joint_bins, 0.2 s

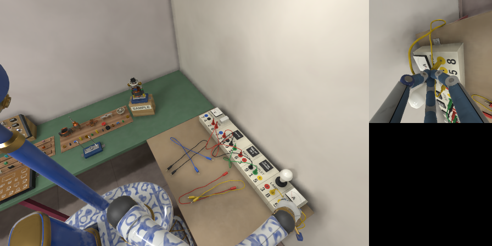R joints 66 77 67 76 -63 33 -135, 691 -267 119, 61 13 -78, -58 74 -34, 0, tips 0 -6 148, 4 4 149, -8 5 148. Torso joints 587. Base. Camera 233 -305 1052, 24 60 -76, 88 -47 -10

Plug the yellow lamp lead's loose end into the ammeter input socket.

128 128 128 128 128 128 128 0 128 129 127 126 127 127 129 127 127 128 128 128 128
